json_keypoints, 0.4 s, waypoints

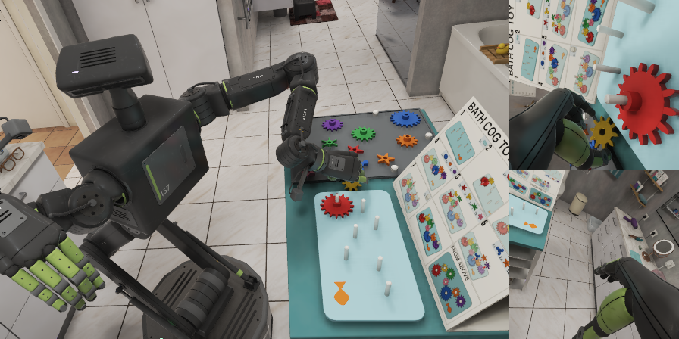R 264 -386 333, 0 0 -100, 100 0 0, 96, tips 15 -12 123, 21 106 124, 4 106 125, -13 107 122, -28 104 102. L 495 242 40, 6 60 -80, -99 -7 -12, 38, tips 15 -10 124, 15 -83 125, 6 -44 74, -10 -40 67, -21 -39 60. Base. Camera 685 -500 738, -43 64 -64, 88 46 -12
{"right": {"points": [264.1, -386.3, 453.3, 206.1, -386.0, 333.3, 322.1, -386.0, 333.3], "thumb": [14.9, -12.0, 123.1], "index": [21.1, 105.6, 124.2], "middle": [3.9, 106.3, 125.3], "ring": [-12.5, 106.7, 121.6], "little": [-28.2, 104.3, 102.2]}, "left": {"points": [488.3, 170.5, 135.8, 466.1, 240.5, 36.4, 523.9, 244.4, 43.4], "thumb": [14.7, -10.0, 124.4], "index": [15.3, -83.0, 125.4], "middle": [6.2, -43.5, 73.9], "ring": [-9.9, -40.1, 66.5], "little": [-21.4, -39.5, 60.0]}, "base": [0.0, 0.0, 0.000]}

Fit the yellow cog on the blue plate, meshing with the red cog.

{"right": {"points": [264.5, -386.3, 453.1, 206.5, -386.2, 333.1, 322.5, -386.2, 333.1]}, "left": {"points": [488.8, 184.4, 120.2, 467.5, 252.7, 19.7, 524.2, 256.8, 26.8], "thumb": [14.7, -9.9, 124.4], "index": [15.2, -83.8, 125.4], "middle": [6.2, -43.5, 73.7], "ring": [-9.9, -40.3, 65.6], "little": [-21.2, -39.5, 60.1]}, "base": [0.0, -0.2, 0.000]}
